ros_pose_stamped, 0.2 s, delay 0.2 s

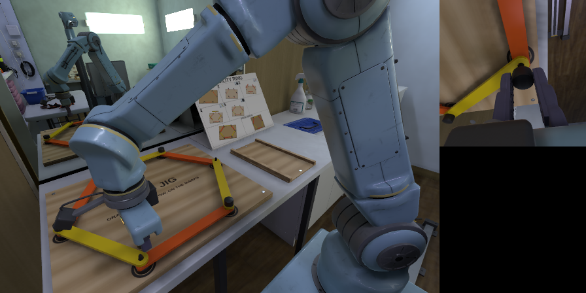R 334 353 89, 0 0 -100, -100 -1 0, 23. Base. Camera 25 400 399, 70 -56 -44, -63 -77 -3
pose: {position: {x: 0.3341, y: 0.3525, z: 0.0886}, orientation: {x: 0.710, y: -0.704, z: 0.001, w: 0.001}}
gripper: {position: 0.0226}
base: {forward: 0.0000, left: 0.0000, turn_left: 0.000}

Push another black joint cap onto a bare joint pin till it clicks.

pose: {position: {x: 0.3345, y: 0.3561, z: 0.0880}, orientation: {x: 0.710, y: -0.704, z: 0.001, w: 0.001}}
gripper: {position: 0.0000}
base: {forward: 0.0000, left: -0.0001, turn_left: 0.000}
